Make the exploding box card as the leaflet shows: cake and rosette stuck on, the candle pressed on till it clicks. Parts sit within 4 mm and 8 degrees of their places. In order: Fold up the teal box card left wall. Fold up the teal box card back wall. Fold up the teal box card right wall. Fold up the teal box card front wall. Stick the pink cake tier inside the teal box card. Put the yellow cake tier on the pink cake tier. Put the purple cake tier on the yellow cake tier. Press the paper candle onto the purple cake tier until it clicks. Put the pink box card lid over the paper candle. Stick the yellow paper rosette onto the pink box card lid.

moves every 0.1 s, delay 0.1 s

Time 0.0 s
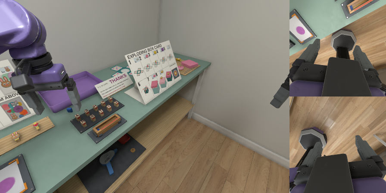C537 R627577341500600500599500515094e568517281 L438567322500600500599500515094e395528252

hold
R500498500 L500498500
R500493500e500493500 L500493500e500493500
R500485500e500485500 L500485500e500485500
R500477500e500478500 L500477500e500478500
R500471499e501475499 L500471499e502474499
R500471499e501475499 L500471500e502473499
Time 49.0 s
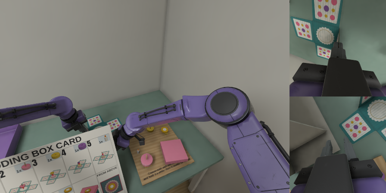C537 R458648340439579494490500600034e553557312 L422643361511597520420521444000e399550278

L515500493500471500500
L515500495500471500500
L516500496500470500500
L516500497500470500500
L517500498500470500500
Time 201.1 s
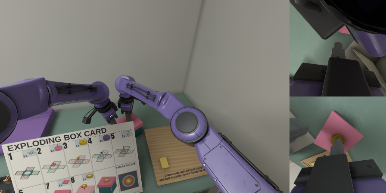C537 R479633374500600500506500600000e532571309 L462628360515598512563499423000e437534281

R500500500500500500540
R500500499500500500540
R500500500500500500540
R500500500500500500515
hold
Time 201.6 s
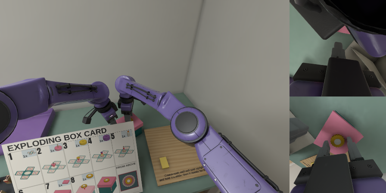C537 R479633374500600500506500600054e532571309 L462628360515598512563499423000e437534282

hold
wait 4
R500503500
R500509500
R500511500
hold
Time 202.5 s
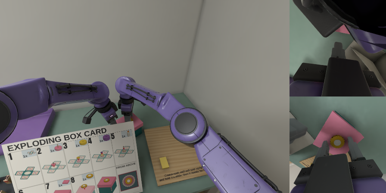C537 R479635374500600500506500600054e531571309 L462628360515598512563499423000e437534282

hold
hold
R500500499500500500476
hold
hold
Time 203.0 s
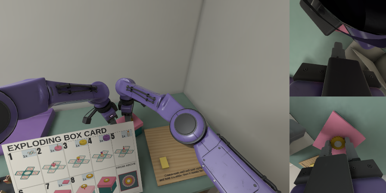C537 R479636374500600500506500600039e531572309 L462628360515598512563499423000e437534282

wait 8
R500497500
R500495500
hold
hold
hold
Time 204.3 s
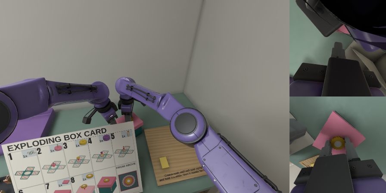C537 R479635374500600499506501600039e531572309 L462629360515598512563499423000e437534282

R500503500
R500505500
R500505500
hold
hold
R500501500500500500513
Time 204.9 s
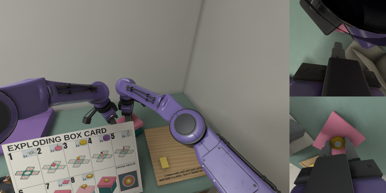C537 R479636374500600500506500600039e531572309 L462628360515598512563499423000e437534282

hold
hold
hold
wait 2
R500498499
R500490500
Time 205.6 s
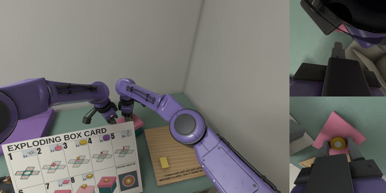C537 R479636374500600500506500600052e531572309 L462629360515598512563499423000e437534282

R500481500
R500473500
R500471499
R500479500
R500490500
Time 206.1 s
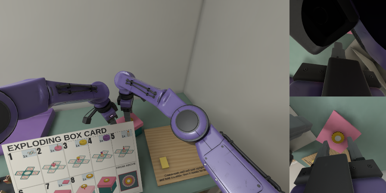C537 R479627374500600500506500600052e531568309 L462629360515598512563499423000e437534282

hold
hold
R501491500 L499491497500500500540
R500481500 L499482494500500500540
R500470500 L498471490500500500540
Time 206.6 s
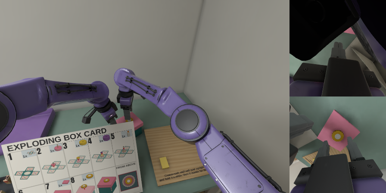C537 R479624374500600499506501600052e531567308 L462627359515598512564499423015e437534281

R500465499 L498467488500500500529
R501468499 L498469490
R500476499 L499477492
R500488500 L500488496
L500495499
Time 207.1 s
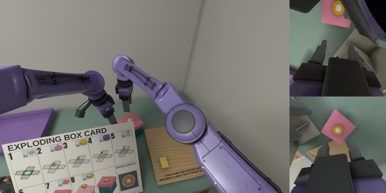C537 R479610374500600500506500600052e527565306 L461614355515598512564500423060e436526274

R500500500
hold
hold
hold
hold
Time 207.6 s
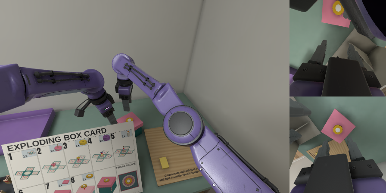C537 R479610374500600500506500600052e525566305 L461614355515598512564500423060e436526274

hold
hold
hold
hold
hold
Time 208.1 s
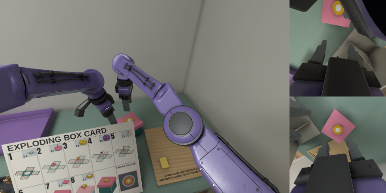C537 R479610374500600500506500600052e526566305 L461614355515598512564499423060e436526274

done
